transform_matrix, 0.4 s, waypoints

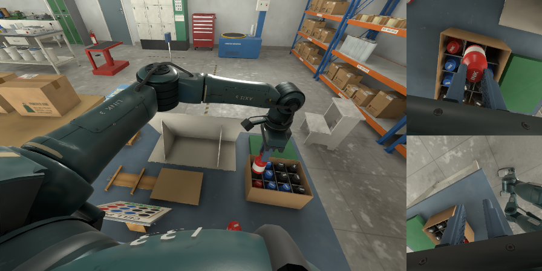R 331 -350 325, 0 0 -100, -100 0 0, 27. L 487 -29 196, 0 -1 -100, 97 24 0, 23. Base. Head 23 43. Camera 106 32 586, 67 28 -68, 39 -92 0
right matrix: 0.002 -1.000 -0.001 0.331 -1.000 -0.002 0.000 -0.350 0.000 0.001 -1.000 0.325; gripper: 0.027
left matrix: -0.244 0.970 -0.002 0.487 0.970 0.244 -0.010 -0.029 -0.010 -0.005 -1.000 0.196; gripper: 0.023
base: 0.000 0.000 0.000
head: 0.399 0.749

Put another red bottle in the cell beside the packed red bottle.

left matrix: -0.260 0.966 -0.002 0.486 0.966 0.260 -0.010 -0.029 -0.009 -0.005 -1.000 0.145; gripper: 0.020
